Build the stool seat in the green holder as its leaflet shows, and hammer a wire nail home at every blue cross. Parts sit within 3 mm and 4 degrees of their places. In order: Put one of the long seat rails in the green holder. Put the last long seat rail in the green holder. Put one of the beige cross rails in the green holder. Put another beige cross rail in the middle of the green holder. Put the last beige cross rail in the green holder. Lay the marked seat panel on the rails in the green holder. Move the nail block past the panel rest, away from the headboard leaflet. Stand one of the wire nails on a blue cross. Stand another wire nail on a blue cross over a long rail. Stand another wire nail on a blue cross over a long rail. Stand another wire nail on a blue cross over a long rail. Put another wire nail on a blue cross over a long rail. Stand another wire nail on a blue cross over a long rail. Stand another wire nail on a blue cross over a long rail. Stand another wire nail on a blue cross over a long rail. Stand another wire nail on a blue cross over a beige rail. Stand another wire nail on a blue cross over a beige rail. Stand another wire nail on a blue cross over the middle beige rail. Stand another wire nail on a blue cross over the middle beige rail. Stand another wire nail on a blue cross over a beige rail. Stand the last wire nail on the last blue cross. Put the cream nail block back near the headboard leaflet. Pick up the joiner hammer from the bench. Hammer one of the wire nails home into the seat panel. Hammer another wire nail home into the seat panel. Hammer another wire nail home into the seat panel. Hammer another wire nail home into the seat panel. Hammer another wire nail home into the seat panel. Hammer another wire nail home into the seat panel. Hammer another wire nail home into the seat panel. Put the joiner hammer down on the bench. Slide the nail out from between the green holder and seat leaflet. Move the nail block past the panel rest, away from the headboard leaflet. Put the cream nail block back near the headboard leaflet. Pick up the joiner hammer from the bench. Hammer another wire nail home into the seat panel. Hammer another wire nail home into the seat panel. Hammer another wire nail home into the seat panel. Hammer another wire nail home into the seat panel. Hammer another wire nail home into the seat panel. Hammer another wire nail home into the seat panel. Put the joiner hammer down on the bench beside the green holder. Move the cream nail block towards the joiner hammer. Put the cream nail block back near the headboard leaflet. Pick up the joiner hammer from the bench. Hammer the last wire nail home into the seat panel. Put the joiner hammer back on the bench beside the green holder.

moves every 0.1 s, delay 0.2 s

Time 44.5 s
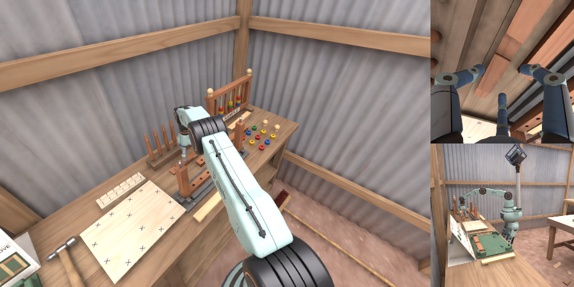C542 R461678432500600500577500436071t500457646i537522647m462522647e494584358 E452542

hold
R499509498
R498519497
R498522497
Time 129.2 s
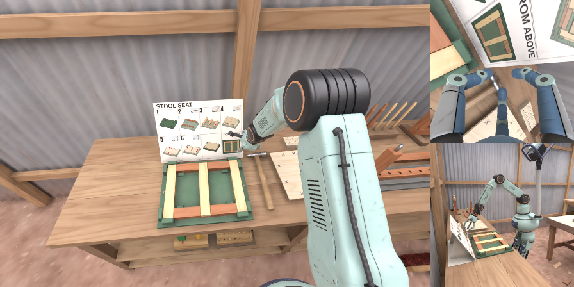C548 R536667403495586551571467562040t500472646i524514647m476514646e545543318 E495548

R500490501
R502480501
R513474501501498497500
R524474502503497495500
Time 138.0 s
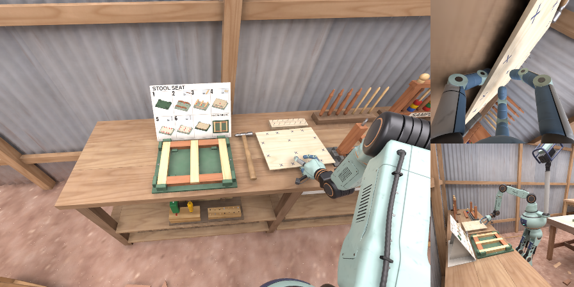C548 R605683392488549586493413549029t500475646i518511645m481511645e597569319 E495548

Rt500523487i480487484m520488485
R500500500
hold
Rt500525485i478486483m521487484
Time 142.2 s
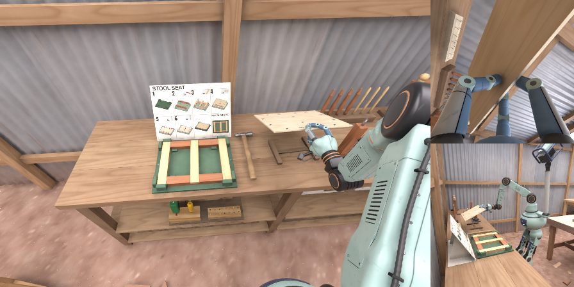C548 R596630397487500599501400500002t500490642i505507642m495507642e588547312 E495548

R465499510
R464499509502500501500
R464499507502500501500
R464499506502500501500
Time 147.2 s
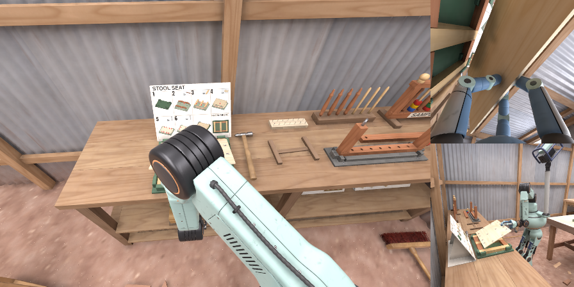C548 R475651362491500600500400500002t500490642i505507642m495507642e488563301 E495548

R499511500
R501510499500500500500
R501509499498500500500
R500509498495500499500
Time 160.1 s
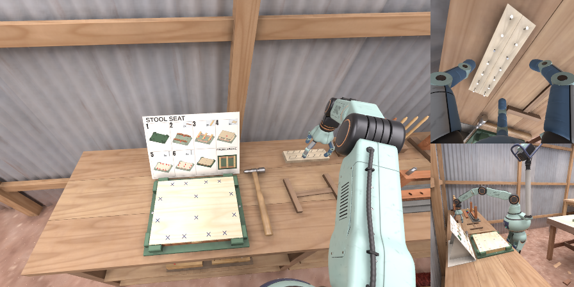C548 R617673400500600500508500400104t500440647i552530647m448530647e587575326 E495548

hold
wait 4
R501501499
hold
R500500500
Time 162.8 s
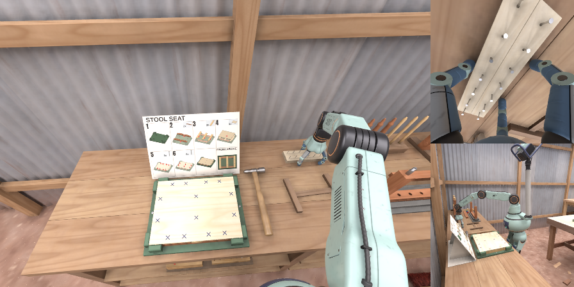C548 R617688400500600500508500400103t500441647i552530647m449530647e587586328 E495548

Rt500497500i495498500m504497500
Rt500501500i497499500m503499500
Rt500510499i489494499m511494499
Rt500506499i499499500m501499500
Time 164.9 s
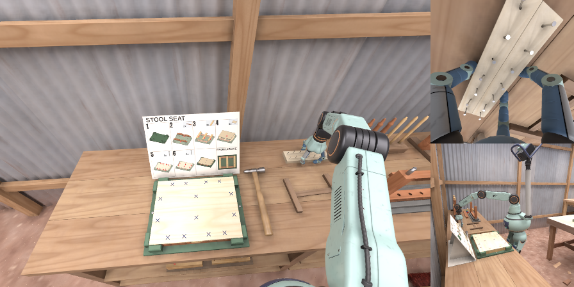C548 R617688400500600500508500400070t500444646i531521646m472520646e587586328 E495548

Rt500526496i481485491
Rt500526496i489486494m513484493
Rt500524497i496485497m506484495
Ri499485498m503483497
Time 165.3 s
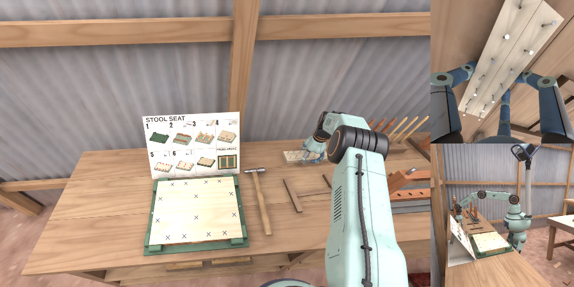C548 R617688400500600501508501400055t500445646i517519643m483519643e587585328 E495548

Ri499484497m502482496
hold
R500496500i499482497m502481496
R500489500i500482497m501481496
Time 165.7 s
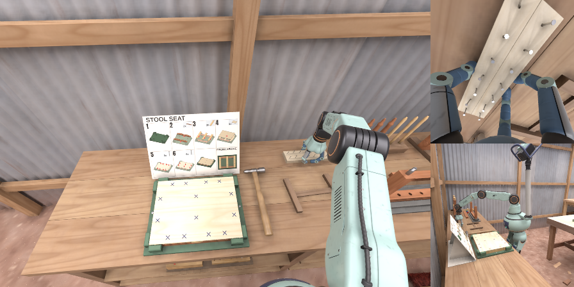C548 R617688400500600501508501400054t500445646i517518643m485518643e587585328 E495548

R500479500
R500471500i501483497m499482496
R500462500
R500455500i502483497m498482496
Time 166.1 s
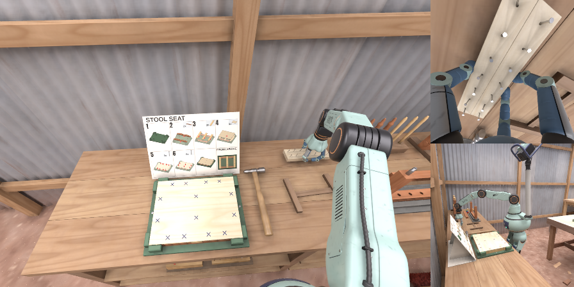C548 R617684399500600500508500400053t500443646i517516643m485516643e587582327 E495548

R501450500
R500449499i503483498m497481497
R500452500
R500457500
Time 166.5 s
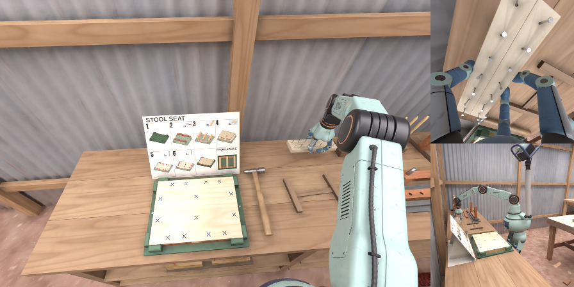C548 R617665400500600501508501400053t500442646i517516643m484516643e586569325 E495548

R500464500
R500474500i504483497m497482497
R500485500
R500494500
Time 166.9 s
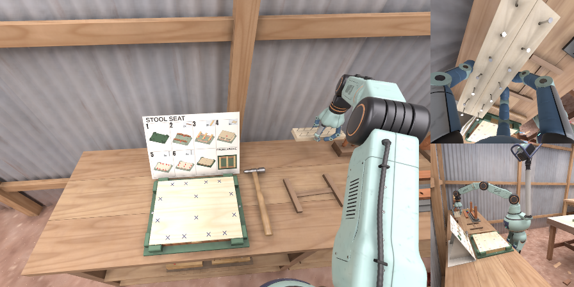C548 R617646400500600501508501400053t500442646i517515644m484515643e584560322 E495548

hold
hold
hold
B499501500
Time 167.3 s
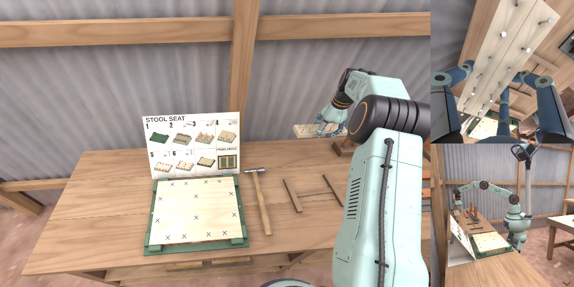C548 R617642400500600500508500400053t500441646i517515643m484515643e584559321 E495548

B499504500
B498509500
B498515500
B497520499
B496524499
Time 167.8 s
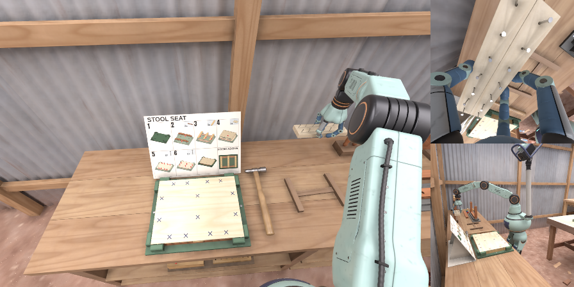C548 R617643400500600500508500400053t500441646i517515643m484515643e584559321 E495548

B495527500
B495530500
B495532499
B494534499
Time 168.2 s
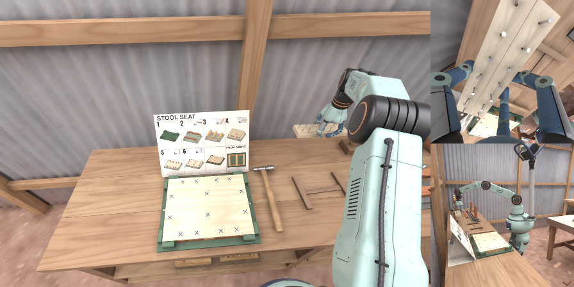C548 R617643400500600500508500400053t500441646i517515643m484515643e586559322 E495548

B494536499
B494537499
B494537500
B494536500
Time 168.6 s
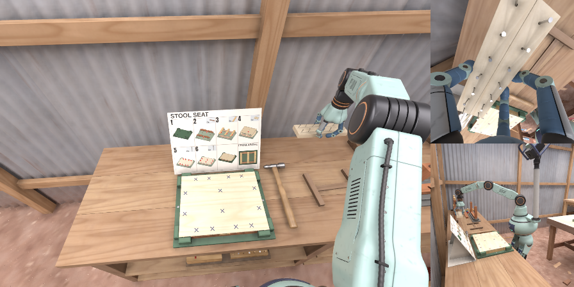C548 R617643400500600500508500400053t500441646i517515643m484515643e586559322 E495548

B494535499
B494532499
Ri505484497m496483497 B495529499
B495526500
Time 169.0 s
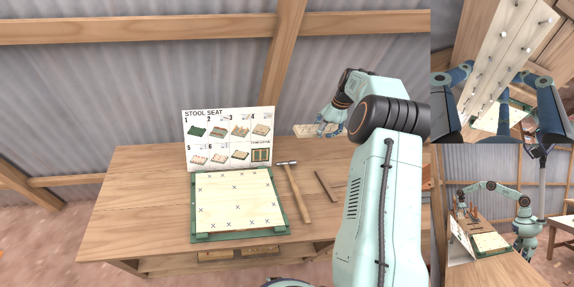C548 R617642400500600500508500400053t500441646i517515643m484515643e586559322 E495548

B496523500
B497519500
B498515499
B498510500
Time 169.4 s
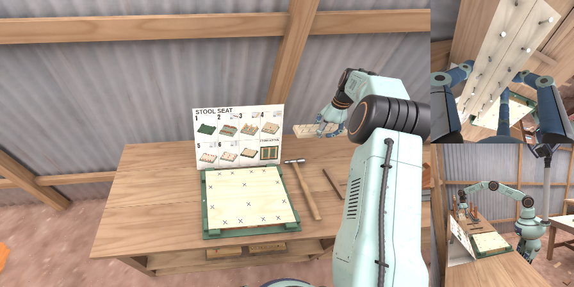C548 R617642400500600500508500400053t500441646i518515643m484515643e584559321 E495548

hold
hold
hold
hold
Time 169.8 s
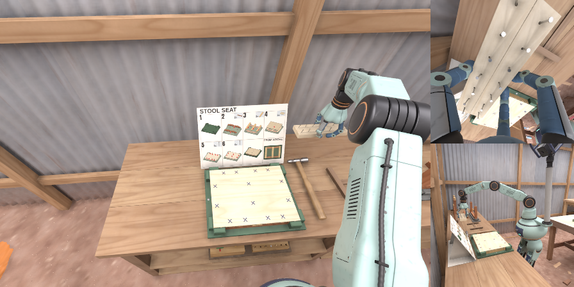C548 R617642400500600500508500400053t500441646i518515643m484515643e585559322 E495548

hold
hold
hold
R502499496500495500500
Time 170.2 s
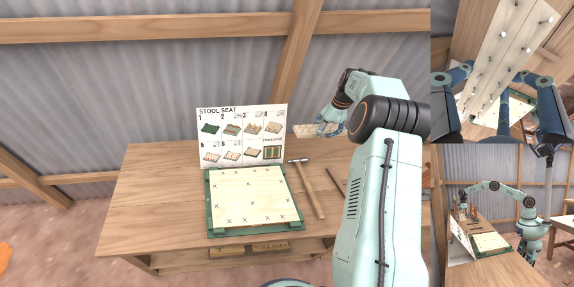C548 R617642400500600500508500400053t500441646i518515643m484515643e584559321 E495548

R504499492500490500500
R506499488500484500500
R507500485500480500500
R508499483500477500500
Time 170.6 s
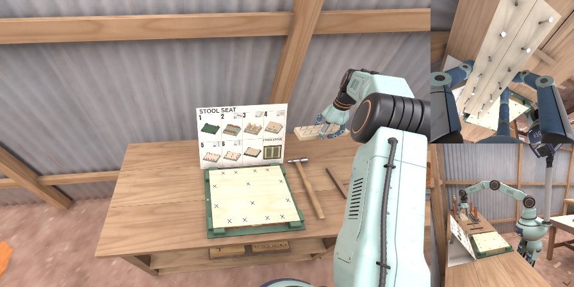C548 R618642398500600500516500401053t500441646i518515643m484515643e585558320 E495548

R509499482500476500500
R510499482500475500500
R509499482500475500500
R509499482500476500500
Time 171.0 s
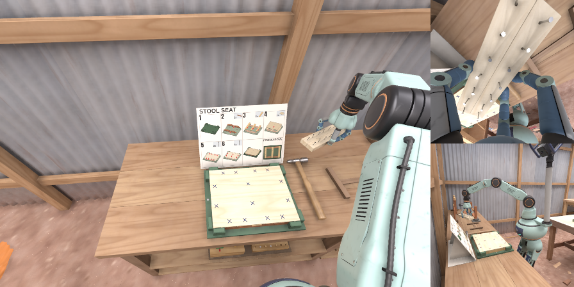C548 R622643390500600500552500414053t500441646i518515643m484515643e586551317 E495548

R509500481500476501500
R509499481500475501500
R510499481500475500500
R509499482500476500500
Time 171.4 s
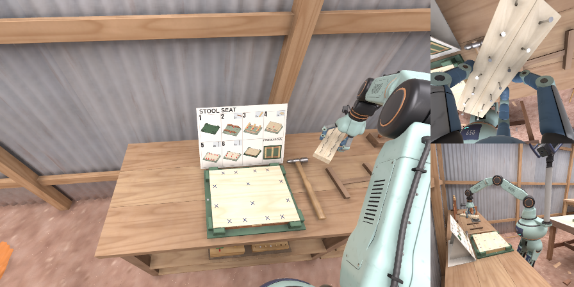C548 R626643382500600500580500440053t500441646i518515643m484515643e587546312 E495548

R509500482500476500500
R509499482500475500500
R509499482500475500500
R509499482500476500500
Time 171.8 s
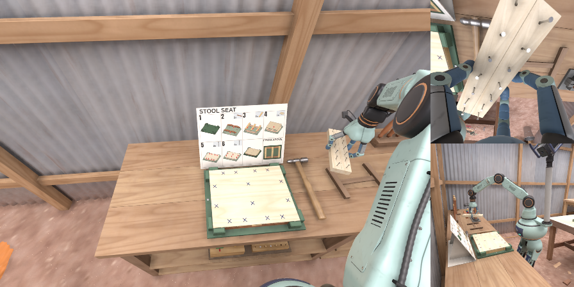C548 R630643374500600501596500473053t500441646i518515643m484515643e589542308 E495548

R509499482500476500500
R509499482499475500500
R510499482499475500500
R509500482500476500500
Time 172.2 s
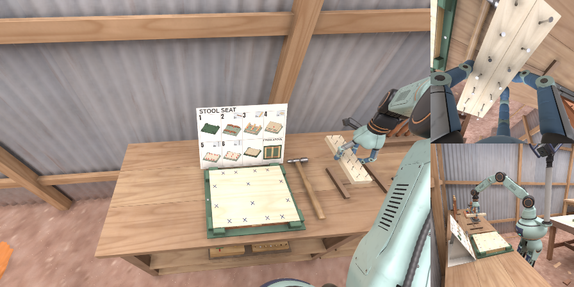C548 R634643367500600501600500506053t500441646i518515643m484515643e590538304 E495548

R509500481500476500500
R509499482500475500500
R509499482500475500500
R509499482499476501500
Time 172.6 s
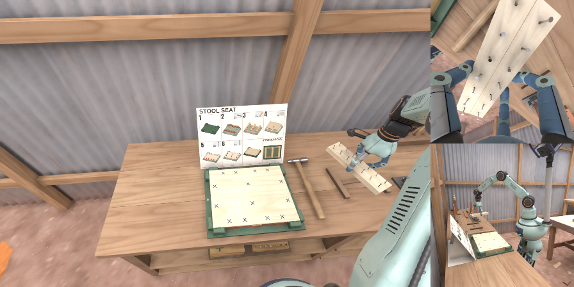C548 R638643359500600500591500543053t500441646i518515643m484515643e592535300 E495548

R509499482499476500500
R509499482500475500500
R509499482500475500500
R509500481499476500500
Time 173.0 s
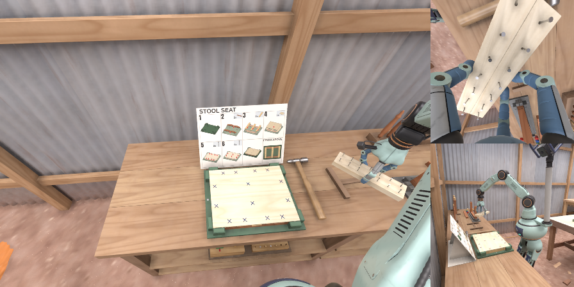C548 R643643350500600500565500576053t500441646i518515643m484515643e593533296 E495548

R509500482499476500500
R509499482500476500500
R509500482500475500500
R509509482500475500500
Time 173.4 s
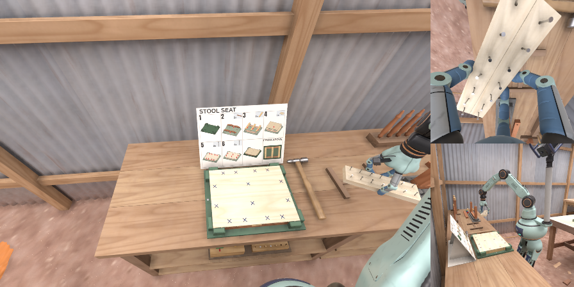C548 R646643343500600500537500593053t500441646i518515643m484515643e595531293 E495548

R509521483500477500500
R507538487499483500500
R503550493499490500500
R501553497500496500500
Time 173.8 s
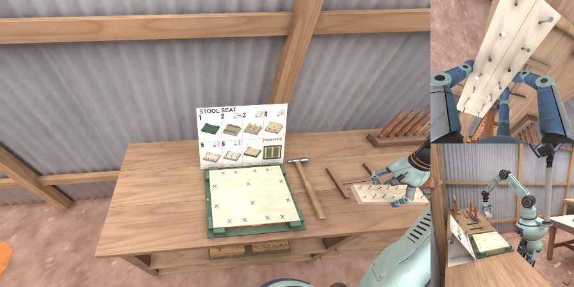C548 R651649335500600501497499600053t500441646i518515643m484515643e598531290 E495548

R500548499
R500536500
R500525500
R499512500
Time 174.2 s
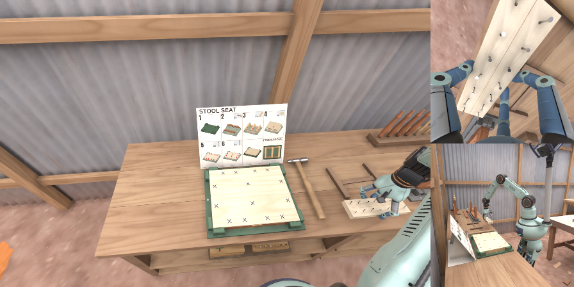C548 R651671333499600500491500600053t500441646i518515643m484515643e606542296 E495548

R499503500
hold
R500499500
hold
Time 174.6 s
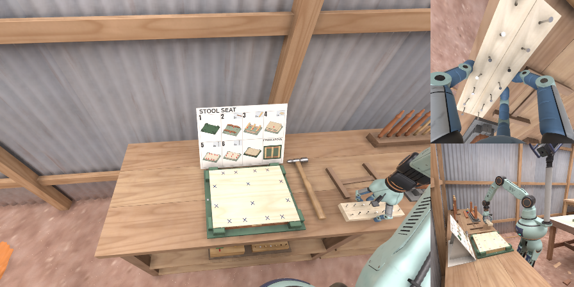C548 R651676333500600500491500600053t500441646i518515643m484515643e608547298 E495548

hold
R500509500
R500519500
R500522500
R500518500
R499511500
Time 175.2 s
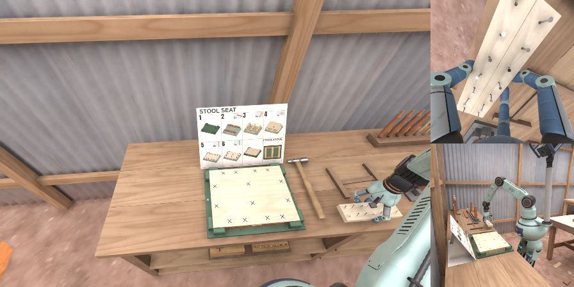C548 R652680333500600500491500600053t500441646i518515643m484515643e609550299 E495548

R500503500
hold
hold
R500500500
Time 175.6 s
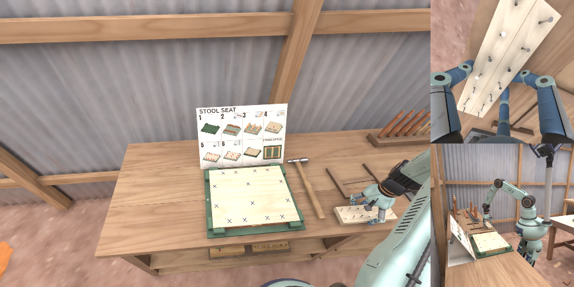C548 R651686333500600500491500600053t500441646i518515643m484515643e611553300 E495548

R500502500
R500504500
R500505500
R500505500
R500505500
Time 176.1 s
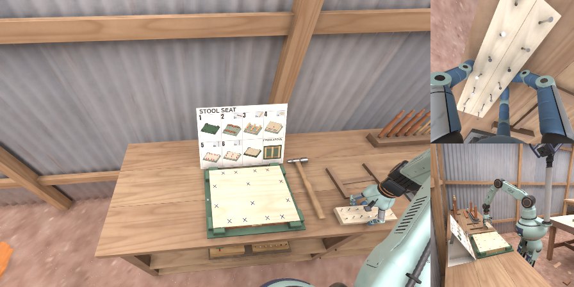C548 R652687333500600500491500600053t500441646i518515643m484515643e611554301 E495548

R500505500
R500505500
R500500500
hold
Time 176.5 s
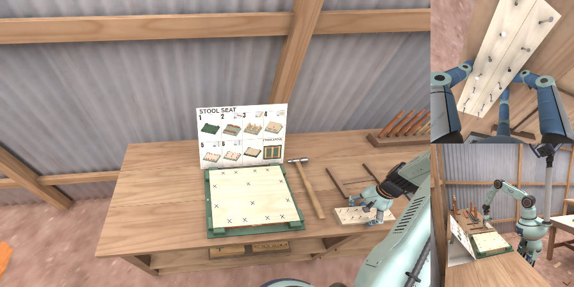C548 R652689333500600500491500600053t500441646i518515643m484515643e612555301 E495548

Rt500528497i505485499
hold
hold
hold
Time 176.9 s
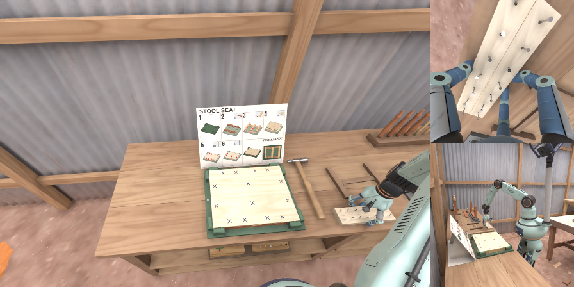C548 R652689333500600500491500600053t500441646i518515643m484515643e612555301 E495548

Rt500526497i503487498m497485498
Rt500513500i500496500m500495500
Rt500499500i501500500m499500500
Rt500497500i502501500m498501500
Rt500495500i505501500m496501500
Rt500490500i520508502m480508502
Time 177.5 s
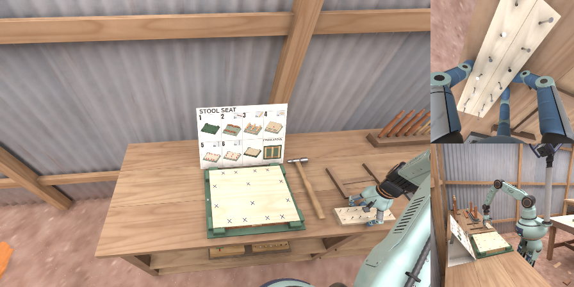C548 R652689333500600500491500600055t500440646i517516644m484517644e612555301 E495548

Rt500491500i532514502m466515502
Rt500498500i526511502m472511502
R500500500t500505501i514506501m484505501
Rt500509500i504501500
